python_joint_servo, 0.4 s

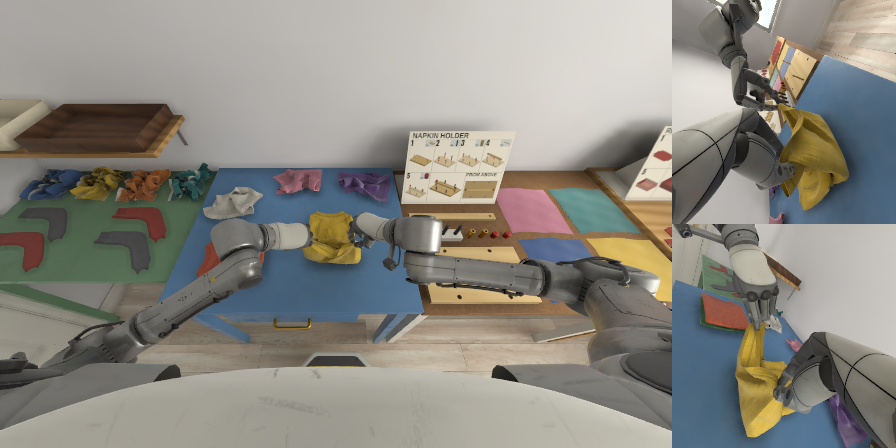R joints 32 51 -70 131 12 -49 49, 477 -58 951, 12 19 -97, 67 71 22, 0, tips 17 43 133, 18 59 134, 7 48 67, -11 47 60. L joints 10 39 -43 135 27 -57 -30, 484 100 952, 54 -4 -84, -8 99 -10, 0, tips 17 -41 134, 18 -57 135, 7 -49 67, -11 -46 61. Torso joints 840. Base. Head 0 54. Camera 127 0 1528, 58 0 -81, 0 -100 0
right.servo_j([0.557, 0.891, -1.219, 2.292, 0.211, -0.855, 0.857])
right.gripper.move(0.000)
right.move_thumb(0.017, 0.043, 0.133)
right.move_index(0.018, 0.059, 0.134)
right.move_middle(0.007, 0.048, 0.067)
right.move_ring(-0.011, 0.047, 0.060)
left.servo_j([0.171, 0.688, -0.746, 2.363, 0.475, -0.998, -0.526])
left.gripper.move(0.000)
left.move_thumb(0.017, -0.041, 0.134)
left.move_index(0.018, -0.057, 0.135)
left.move_middle(0.007, -0.049, 0.067)
left.move_ring(-0.011, -0.046, 0.061)
torso.move(0.840)
base.move(0.000, 0.000, 0.000)
head.move(0.001, 0.943)

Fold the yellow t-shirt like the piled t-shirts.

right.servo_j([0.519, 0.944, -1.281, 2.321, 0.164, -0.715, 0.721])
right.move_thumb(0.018, 0.055, 0.129)
right.move_index(0.020, 0.046, 0.129)
right.move_middle(0.007, 0.048, 0.068)
right.move_ring(-0.011, 0.046, 0.061)
left.servo_j([-0.013, 0.664, -0.784, 2.413, 0.254, -0.884, -0.589])
left.move_thumb(0.018, -0.057, 0.129)
left.move_index(0.021, -0.043, 0.129)
left.move_ring(-0.011, -0.045, 0.061)
